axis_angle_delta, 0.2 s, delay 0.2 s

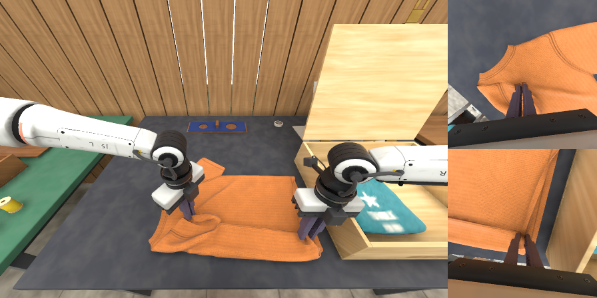R 305 -232 826, -14 0 -99, 0 -100 0, 15. L 363 107 827, -5 0 -100, 84 -54 -4, 4. Base. Head 0 42. Camera 154 0 1286, 74 0 -67, 0 -100 0

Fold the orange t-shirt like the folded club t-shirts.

right position: -0.1 -0.1 0.0; rotation: -0.40 0.59 0.70 0.1; gripper: 2.8
left position: 0.0 0.0 0.0; rotation: -0.12 0.86 -0.49 0.1; gripper: 2.8
base: 0.0 0.0 0.0
head: 0.1 0.0
